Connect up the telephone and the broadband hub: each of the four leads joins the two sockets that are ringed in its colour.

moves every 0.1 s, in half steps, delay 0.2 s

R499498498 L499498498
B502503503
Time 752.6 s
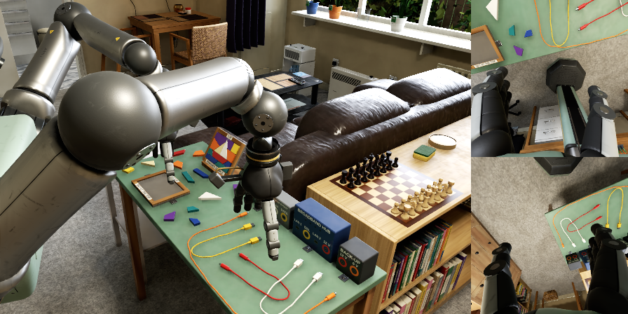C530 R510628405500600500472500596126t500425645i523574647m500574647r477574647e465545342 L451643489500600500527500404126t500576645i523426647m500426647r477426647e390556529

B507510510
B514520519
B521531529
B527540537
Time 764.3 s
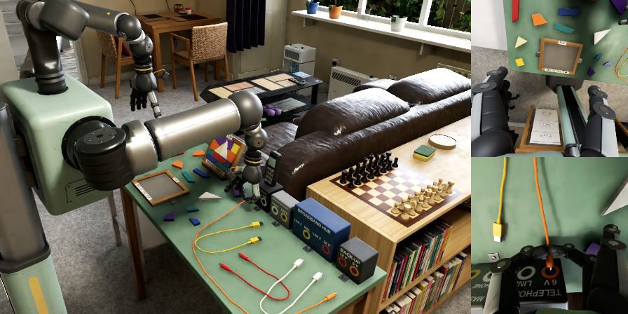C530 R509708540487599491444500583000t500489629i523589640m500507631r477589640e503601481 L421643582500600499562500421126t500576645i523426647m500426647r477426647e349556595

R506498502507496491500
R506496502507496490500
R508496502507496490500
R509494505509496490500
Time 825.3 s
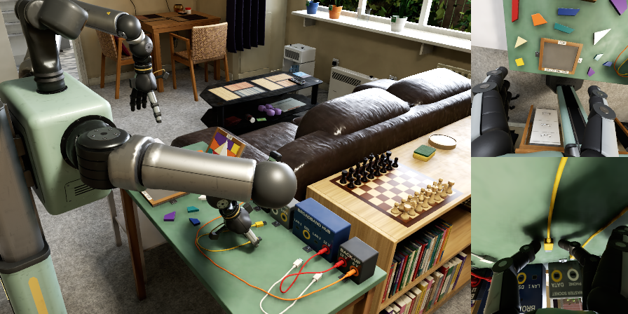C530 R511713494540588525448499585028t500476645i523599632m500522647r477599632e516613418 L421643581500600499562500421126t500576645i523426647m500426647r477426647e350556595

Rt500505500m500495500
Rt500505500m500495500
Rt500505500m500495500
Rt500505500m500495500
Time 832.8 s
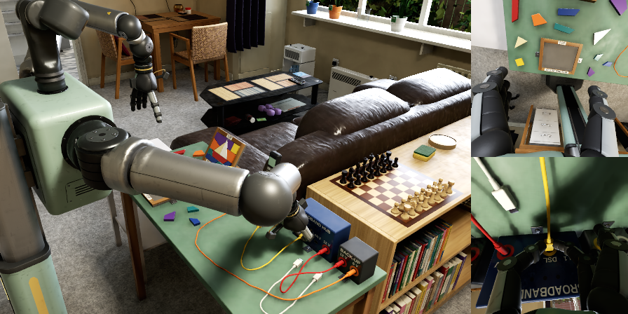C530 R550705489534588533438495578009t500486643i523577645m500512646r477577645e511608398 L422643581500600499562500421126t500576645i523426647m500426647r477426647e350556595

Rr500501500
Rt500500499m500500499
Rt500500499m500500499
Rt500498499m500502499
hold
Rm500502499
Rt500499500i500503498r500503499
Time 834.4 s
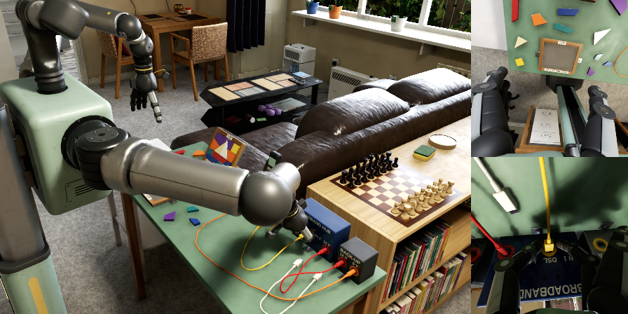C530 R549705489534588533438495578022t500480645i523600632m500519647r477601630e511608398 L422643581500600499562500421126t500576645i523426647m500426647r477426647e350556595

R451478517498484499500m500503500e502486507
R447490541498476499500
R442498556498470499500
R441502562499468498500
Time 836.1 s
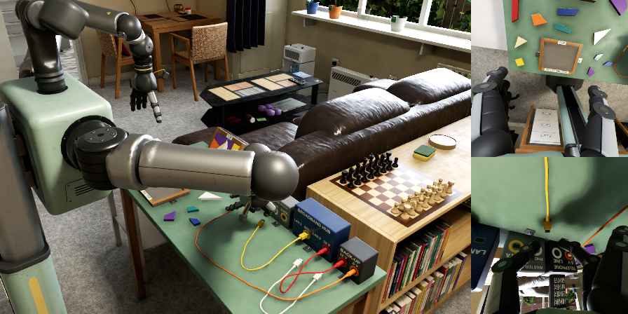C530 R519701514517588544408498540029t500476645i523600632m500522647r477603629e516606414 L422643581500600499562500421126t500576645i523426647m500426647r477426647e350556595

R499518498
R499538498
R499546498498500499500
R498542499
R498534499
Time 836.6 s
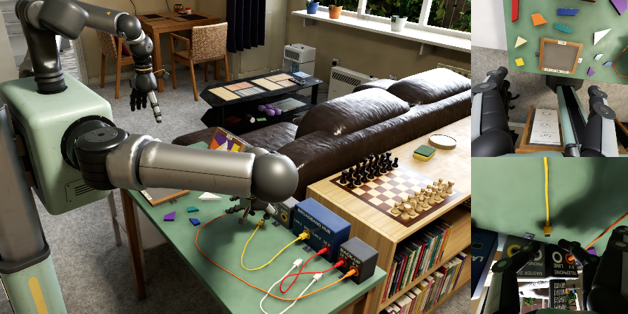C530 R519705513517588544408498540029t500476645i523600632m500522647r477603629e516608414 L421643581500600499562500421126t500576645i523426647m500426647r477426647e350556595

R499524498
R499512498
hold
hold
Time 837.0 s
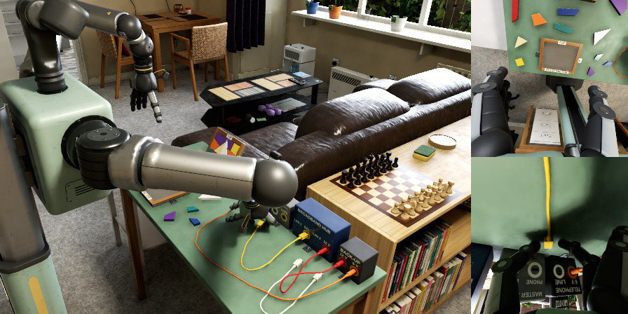C530 R519713514517588543408499540029t500476645i523600632m500522647r477603629e516612416 L422643581500600499562500421126t500576645i523426647m500426647r477426647e350556595

Rt500501500i500503497m500498500
Rt500505500m500495500
Rm500495500
Rm500495500
Rt500505500m500495500
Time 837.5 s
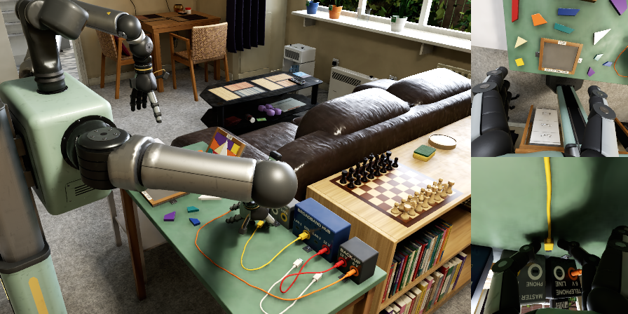C530 R519713513518588543408499540025t500477645i523599632m500520647r477603629e516612416 L422643581500600499562500421126t500576645i523426647m500426647r477426647e350556595

Rt500505500m500495500
Rm500495500
Rt500505500m500494500
Rt500506498i500503497m500490496r500499501
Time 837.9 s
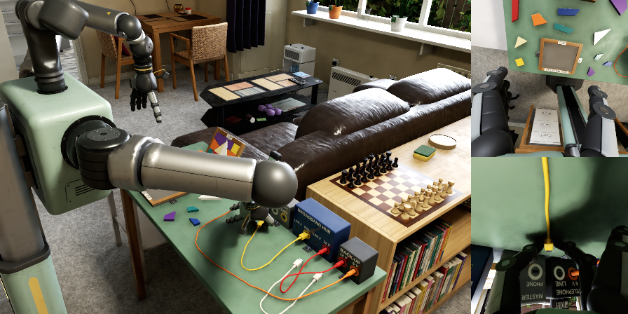C530 R519713513518588543408499540015t500482645i523599632m500514647r477603629e516612416 L422643581500600499562500421126t500576645i523426647m500426647r477426647e350556595

Rt500520491i500501499m500471483r500495504
Rt500531481i500498502m500456466r500494505
Rt500535477i500495504m500453461r500494505
Rt500533480i500494504m500455465r500494505
Rt500527486i500493505m500461474r500494505
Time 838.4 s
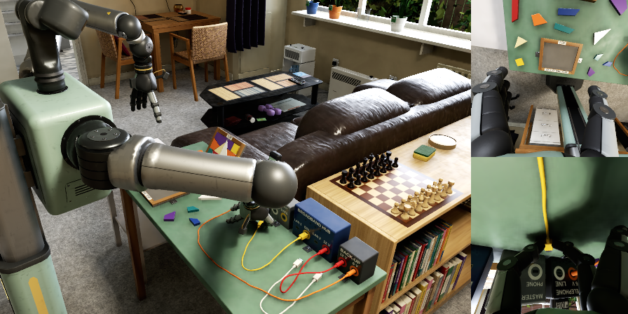C530 R519713513518588543408499540009t500484644i523597634m500511646r477599632e516612416 L422643581500600499562500421126t500576645i523426647m500426647r477426647e350556595

Rt500521490i500493504m500467481r500493505
Rt500515494i500493504m500475487r500493504
Ri500493504r500493504
Rt500521490i500493504m500467480r500493504
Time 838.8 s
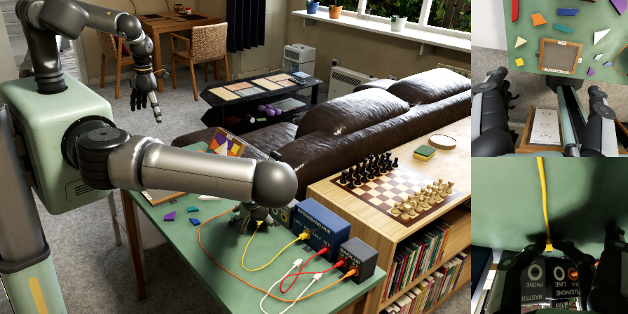C530 R519714513517588543408499540009t500485644i523590639m500512646r477592637e516612416 L422643581500600499562500421126t500576645i523426647m500426647r477426647e350556595

R500488500t500525487i500493504m500463476r500493504
R500474500t500528484m500459471r500494503
R498450499t500528485m500460472r500495502e502472494
R499432498t500522489i500496502m500466479r500495502e501464490
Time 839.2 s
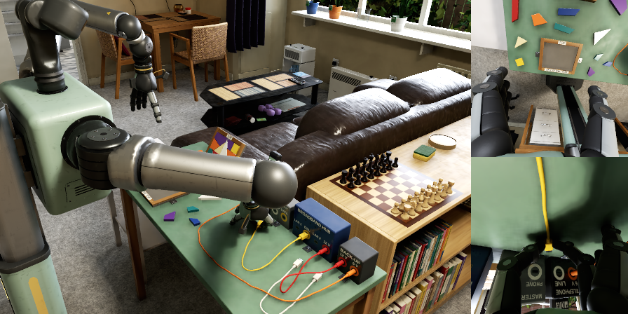C530 R519713513517588543408498540009t500484644i523584642m500511646r477584642e516612416 L422643581500600499562500421126t500576645i523426647m500426647r477426647e350556595

R502434492500508500500t500516493m500474486r500495502e499472487
R508448488502518501500t500515494e499478489
R511468484502526501500i500499500r500499501
R513486483500534500500
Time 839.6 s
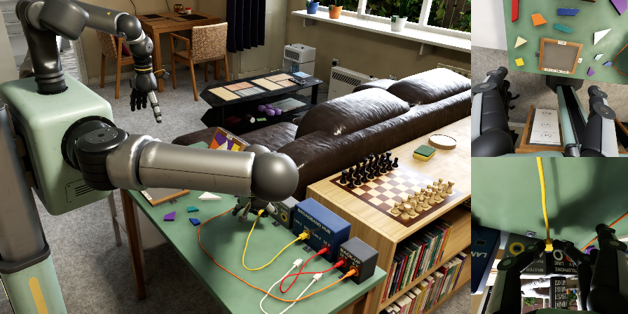C530 R519701513518588543409498542009t500485644i523579645m500512646r477578645e516606413 L421643581500600499562500421126t500576645i523426647m500426647r477426647e350556595

R513494483502536501500
R513498483502536501500
R513502483500536500500
R512506489500532500500t500517493i500499500m500475487r500501499
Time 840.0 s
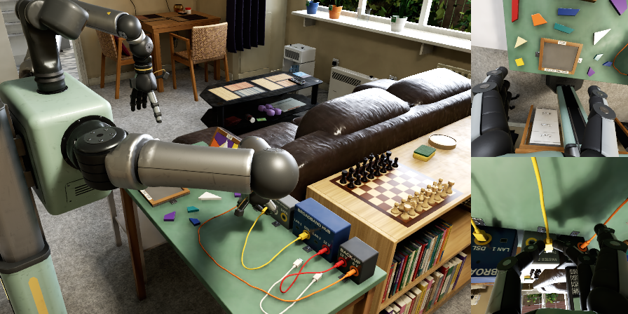C530 R522696509527588539421497562010t500484644i523578645m500512646r477577646e515604413 L422643581500600499562500421126t500576645i523426647m500426647r477426647e350556595

R517516492500522500500
R521526498500512500500
R520532504
R515532506e506512514
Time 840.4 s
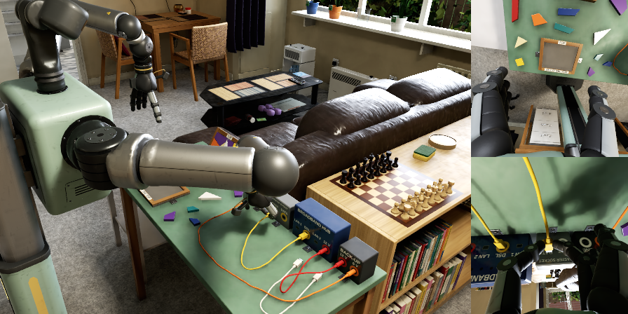C530 R526698507535588532437497578010t500484644i523577645m500512646r477577646e516605416 L421643581500600499562500421126t500576645i523426647m500426647r477426647e350556595

R507520504501500498500e502504513
R503506503
hold
R498498499
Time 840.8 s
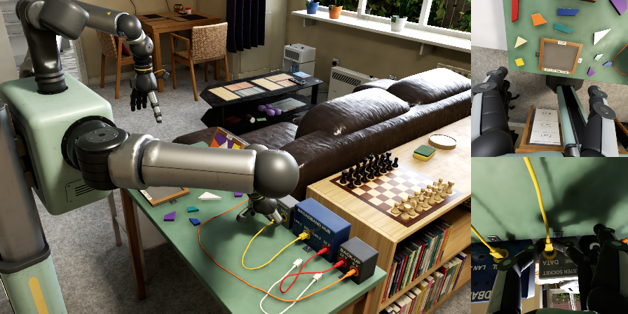C530 R530705507536588531439497579010t500484644i523577645m500512646r477578645e517607418 L422643581500600499562500421126t500576645i523426647m500426647r477426647e350556595

hold
hold
hold
R501498502501500502500
R505498506501500504500
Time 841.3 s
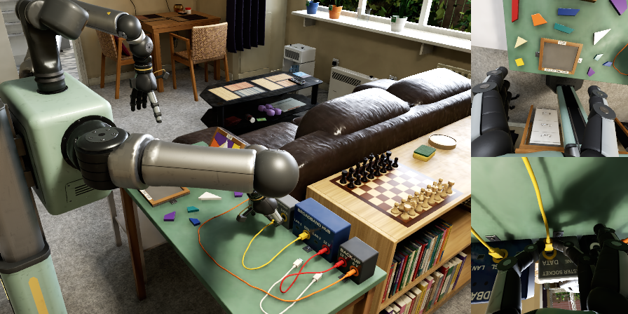C530 R530705508536588532439497579010t500484644i523577645m500512646r477578645e517607419 L422643581500600499562500421126t500576645i523426647m500426647r477426647e350556595

R503498503
hold
R500498500
hold
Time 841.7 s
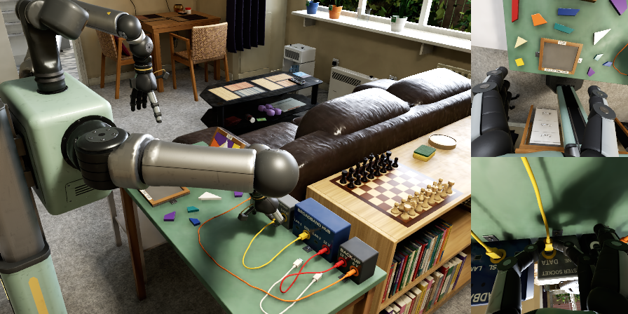C530 R531705509534588532439495579010t500484644i523577645m500512646r477578645e517607419 L422643581500600499562500421126t500576645i523426647m500426647r477426647e350556595

hold
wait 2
R500498500498500499500
R503498503
R505498504
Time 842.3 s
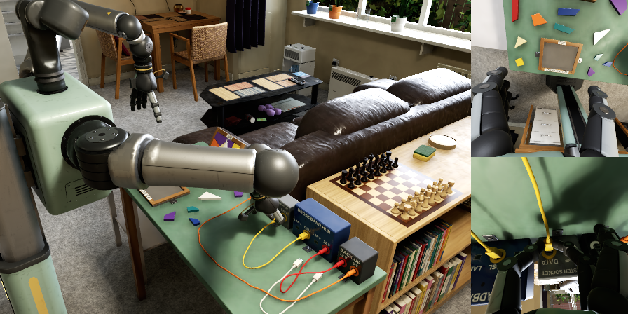C530 R531705509535588532439495579010t500484644i523577645m500512646r477578645e517607419 L422643581500600499562500421126t500576645i523426647m500426647r477426647e350556595

R505498504
R503498503
R503498503500502500500
R505498504t500520491i500501500m500470483
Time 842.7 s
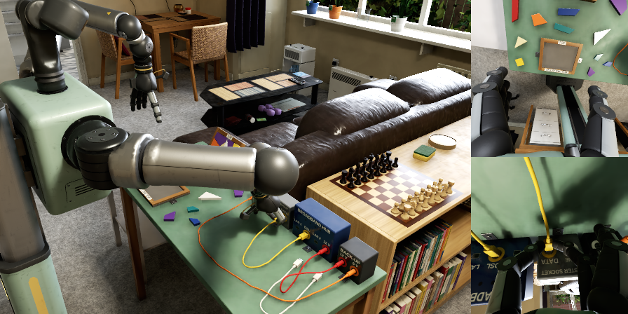C530 R532705510535589531439496579010t500484644i523577645m500512646r477578645e517607420 L422643581500600499562500421126t500576645i523426647m500426647r477426647e350556595

R507498504500500500500t500523488m500465478
Rt500527486m500461474
Rt500530483m500457468
Rt500532480m500454463
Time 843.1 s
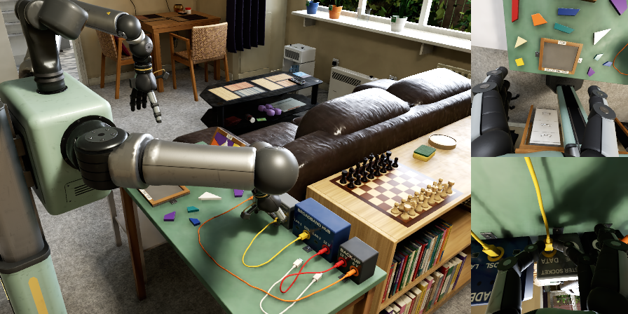C530 R533705510534589531439496579009t500485644i523578645m500512646r477578645e517607421 L421643581500600499562500421126t500576645i523426647m500426647r477426647e350556595

Rt500533479m500452460
Rm500452461
Rt500532480
hold
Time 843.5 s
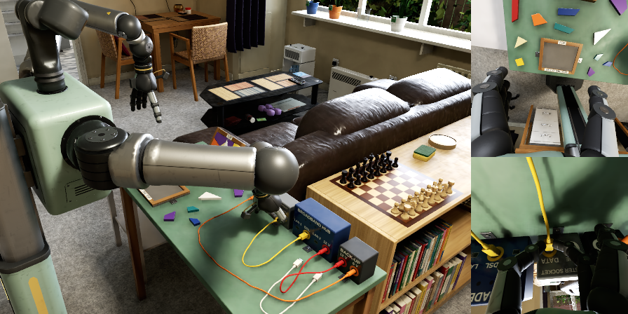C530 R533705510534589531439496579009t500486643i523578645m500512646r477578645e517607421 L422643581500600499562500421126t500576645i523426647m500426647r477426647e350556595

hold
R505498504
R509498507
R512496510
R514496510
R515496513
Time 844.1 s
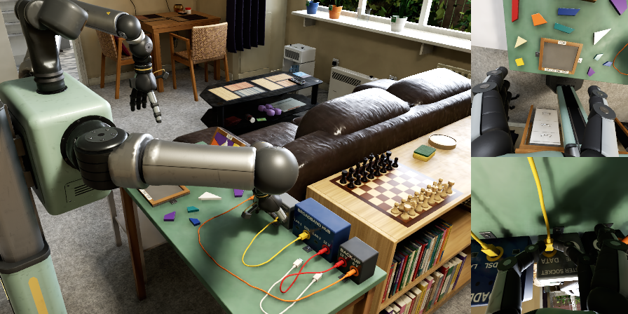C530 R533705511534589530439496579008t500486643i523578645m500512646r477578645e517607421 L421643581500600499562500421126t500576645i523426647m500426647r477426647e350556595

R519496514
R520496516
R520496516
hold
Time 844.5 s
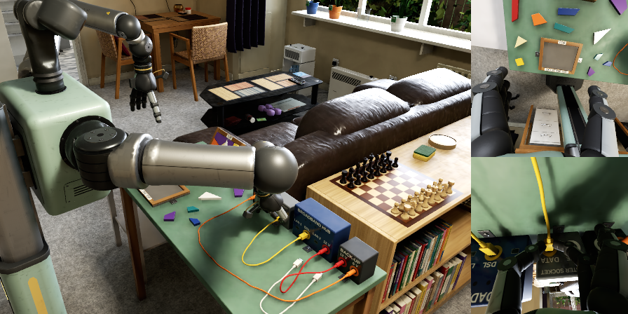C530 R534705511533589530439496579008t500486643i523578645m500512646r477578645e517607422 L421643581500600499562500421126t500576645i523426647m500426647r477426647e350556595

hold
hold
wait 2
R512496510
R505496506
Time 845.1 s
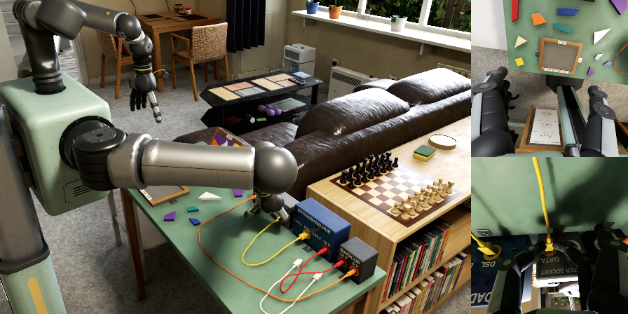C530 R535705511533589531438496578008t500486643i523578645m500512646r477579645e517607422 L421643581500600499562500421126t500576645i523426647m500426647r477426647e350556595

R500498500
R495498496
hold
hold
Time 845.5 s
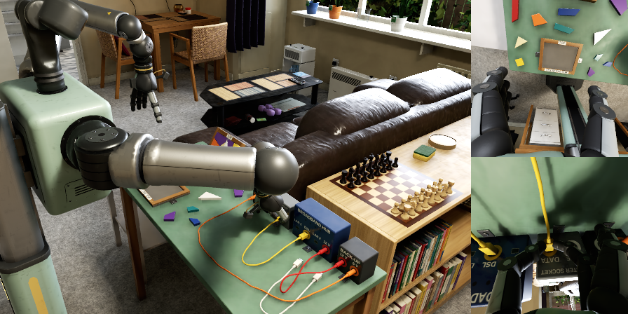C530 R534705511534589531438496579008t500486643i523578645m500512646r477579645e517607422 L422643582500600499562500421126t500576645i523426647m500426647r477426647e350556595

hold
hold
Rt500525486m500460473
Rt500509496m500485493
Rt500499500m500499500
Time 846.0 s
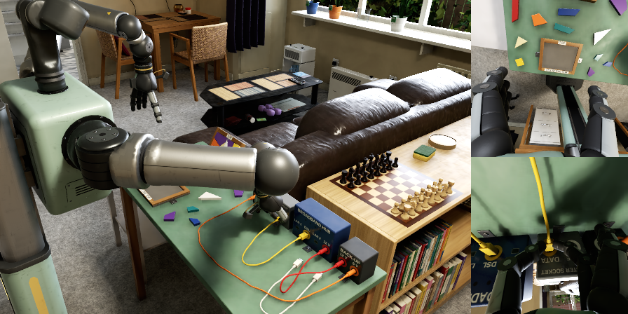C530 R534705511534589531439496579008t500486643i523578645m500512646r477579645e517608421 L422643582500600499562500421126t500576645i523426647m500426647r477426647e350556595

R497500497m500501500
R497500497
Rt500500499
Rt500498500m500502500
Rt500497500
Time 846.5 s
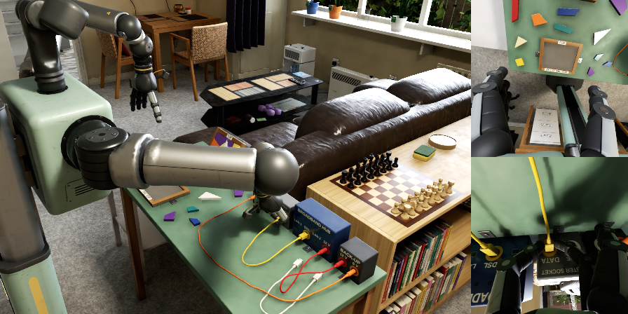C530 R534705511535589531439496579013t500483644i523578645m500514647r477578645e517608421 L421643581500600499562500421126t500576645i523426647m500426647r477426647e349556595

Rt500497500m500502499
Rt500498500i500503499r500503498
Rt500499501i500513493m500503500r500513493
Ri500516490r500514492
Ri500517489r500518489
Ri500513491r500513491
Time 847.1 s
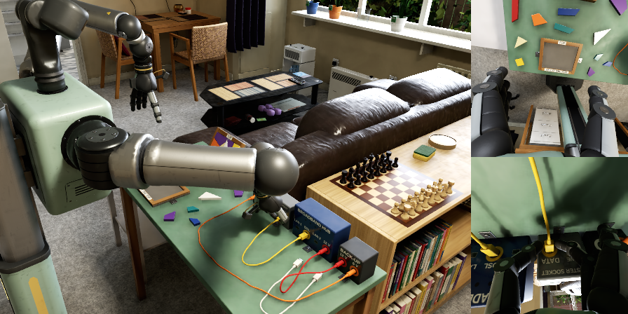C530 R534705511534589531439496579020t500480644i523585642m500517646r477585641e517608421 L422643581500600499562500421126t500576645i523426647m500426647r477426647e350556595

Rt500499500i500509493r500510493
R496496499i500505496
R488484492r500503497
R481472480t500498500i500503497m500502500
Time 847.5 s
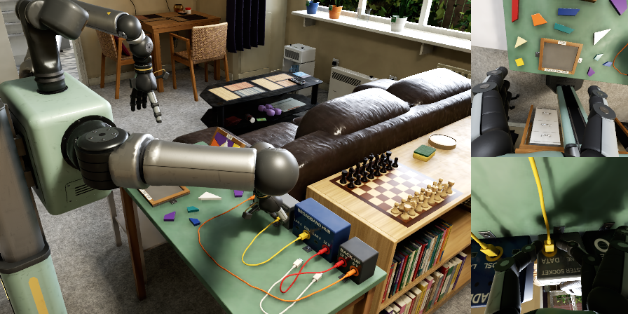C530 R534705511534589531439496579021t500480645i523600631m500519647r477601631e517608421 L422643581500600499562500421126t500576645i523426647m500426647r477426647e350556595

R485472456500494500500t500496500i500502498m500504500r500503497
R497478437500490500500e484490427
R515490419498486499500i500502498e473492411
R525498413499482498500i500503497e467500403
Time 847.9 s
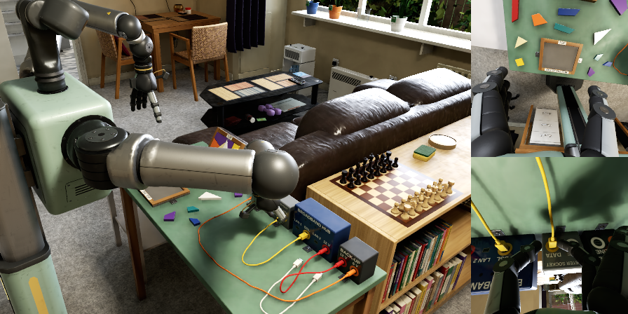C530 R531701504534589532437496578026t500477645i523601631m500521647r477600632e516606415 L421643582500600499562500421126t500576645i523426647m500426647r477426647e350556595

R528502410501480498500
R530502411500482500500
R529502415500482500500
R527502420499482498500
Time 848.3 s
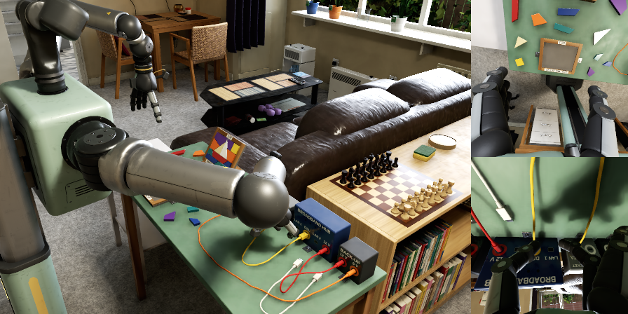C530 R537700486530588535428497569029t500476645i523601631m500523647r477601631e509606394 L422643581500600499562500421126t500576645i523426647m500426647r477426647e349556595

R520502437499486498500
R513500454500492500500
R507498477500496500500
R500498492
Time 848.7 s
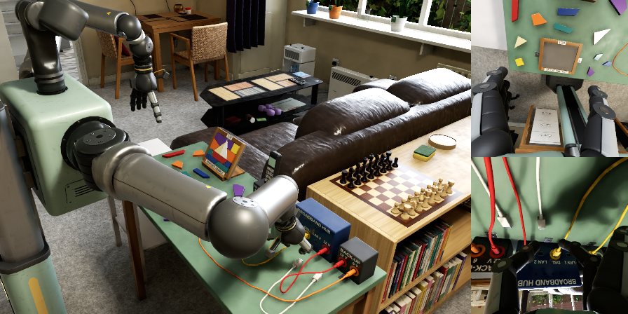C530 R542701470527588538420498560029t500476645i523601631m500523647r477601631e499608378 L422643581500600499562500421126t500576645i523426647m500426647r477426647e350556595

hold
hold
hold
hold
hold
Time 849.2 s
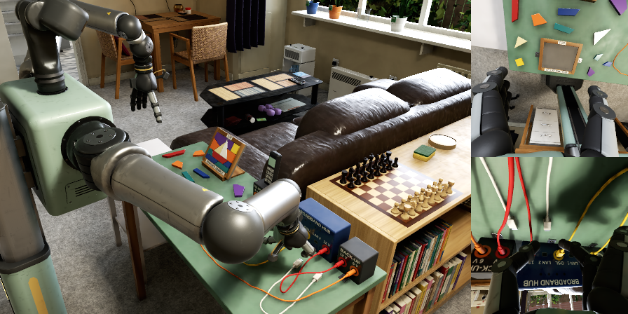C530 R543701468526588539419498559029t500476645i523601631m500523647r477601631e497609376 L422643581500600499562500421126t500576645i523426647m500426647r477426647e350556595

R498518499
R501538498
R501546498
R498542499
R496534499
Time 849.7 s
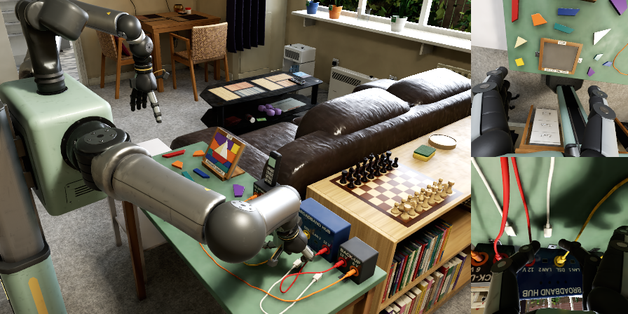C530 R543706468526588538419498559029t500476645i523601631m500523647r477601631e498609377 L422643581500600499562500421126t500576645i523426647m500426647r477426647e350556595

R498522499
R498512499
Rt500500501
Rt500500501
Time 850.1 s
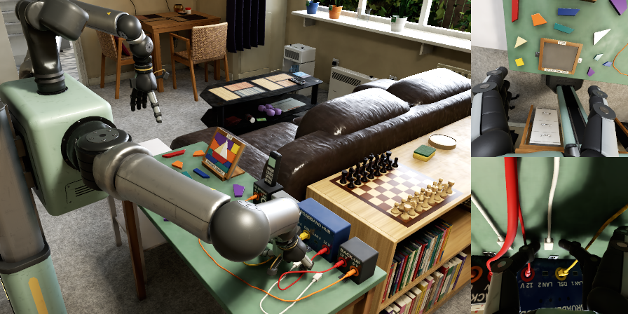C530 R543713468526588538419498559029t500476644i523601631m500523647r477601631e499611379 L422643581500600499562500421126t500576645i523426647m500426647r477426647e350556595

Ri500502498m500498500r500502498
Rt500504500m500495500
Rt500505500m500495500
Rm500495500
Rt500505500m500495500
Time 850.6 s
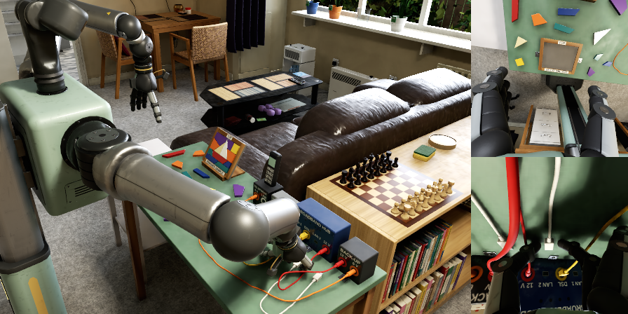C530 R543713468527588538419499559025t500477645i523600631m500520647r477600632e499611379 L422643581500600499562500421126t500576645i523426647m500426647r477426647e350556595

Rt500505500m500495500
Rt500505500m500495500
Rt500505500m500495500
Rt500505500m500494500
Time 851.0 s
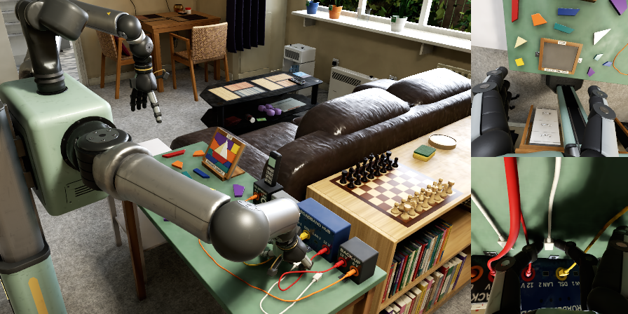C530 R544713468527588538419499559016t500481645i523600632m500515647r477600632e499611379 L422643581500600499562500421126t500576645i523426647m500426647r477426647e350556595

Rt500514494i500501499m500479490r500501499
Rt500528485i500498501m500461474r500499501
Rt500538476i500495504m500450457r500495504
Rt500536477i500494505m500451459r500494505
Ri500495503r500493505
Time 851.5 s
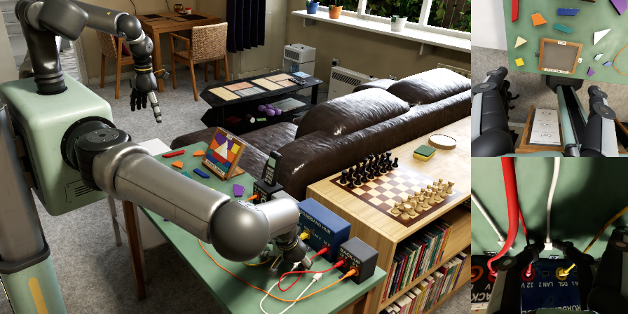C530 R544713468527588538419499559010t500484645i523599633m500511647r477599633e499611379 L422643581500600499562500421126t500576645i523426647m500426647r477426647e350556595

Rt500535478i500497502r500494504
Ri500498502r500495503
Ri500494503r500495503
R496498499i500496503r500494504
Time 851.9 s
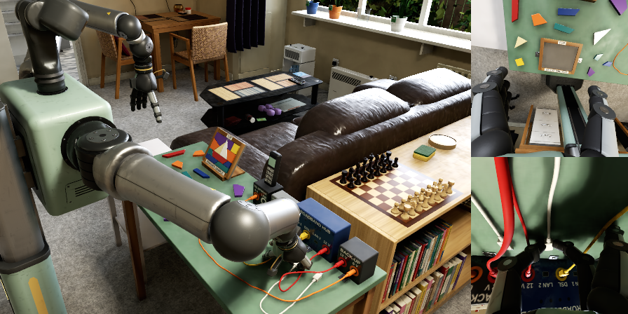C530 R544713468527588539419499559008t500485644i523590639m500511646r477591638e499611379 L422643581500600499562500421126t500576645i523426647m500426647r477426647e350556595

R496488499i500499501r500494503
R498474499
R499452502t500533481m500453463
R497434503t500528485i500500499m500458471r500495503
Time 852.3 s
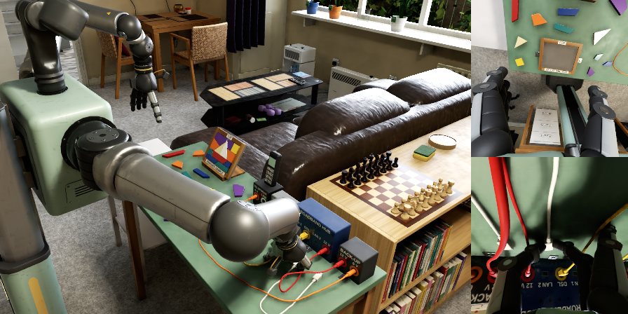C530 R543713468526588539419498559008t500485644i523587642m500511646r477585642e499611379 L422643581500600499562500421126t500576645i523426647m500426647r477426647e350556595

R483430516t500523489i500498501m500465479r500493503
R463440533t500519492i500499500m500470484e510484509
R445466555500504500500i500502498m500471484r500497501e525484530
R430488569501504498500t500518492i500505497m500473485r500499500e540486549
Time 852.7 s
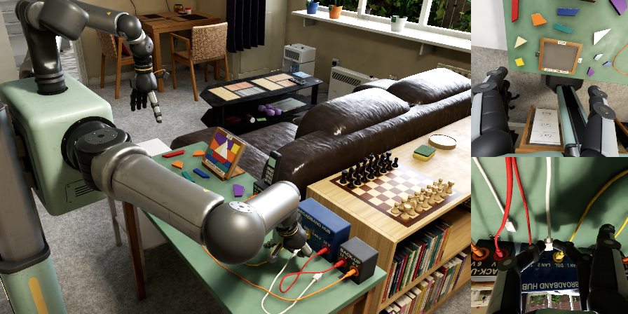C530 R542701469526588539419498559009t500485644i523584643m500512647r477580645e497609376 L422643581500600499562500421126t500576645i523426647m500426647r477426647e350556595

R422500575498504499500t500518492i500506496e547490568
R425498574498504499500i500506496r500501500e552492579
R420498575500504500500e551490592
R423498574501504498500e549492604
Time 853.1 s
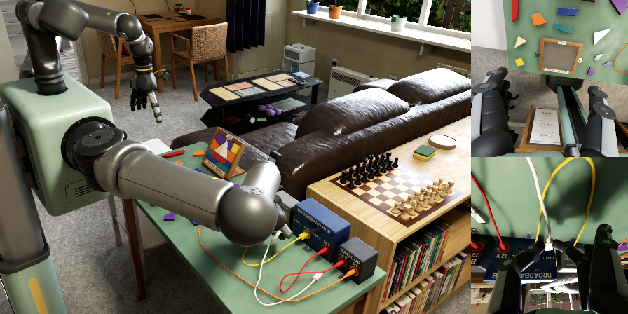C530 R529696483528588538421499561010t500484644i523583644m500512647r477576646e504606385 L422643581500600499562500421126t500576645i523426647m500426647r477426647e350556595

R422498575500506500500e546492621
R422500575500506500500e539488638
R424500576500504500500e527486645
R424498576500504500500
